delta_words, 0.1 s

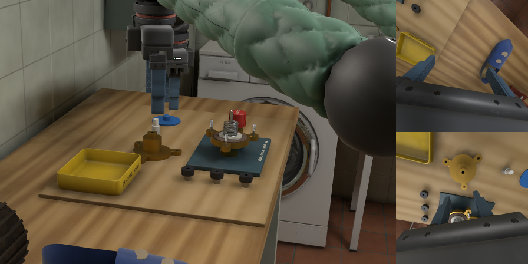R -45 415 1386, 0 100 0, -24 0 97, 48. L -60 306 1046, 0 100 0, 14 0 -99, 110. Camera 553, 1 33 94, 100 -4 0

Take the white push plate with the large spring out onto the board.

R right 57 up 28 near 5 tipaway 0 close 17 L right 1 up 1 tipaway 0
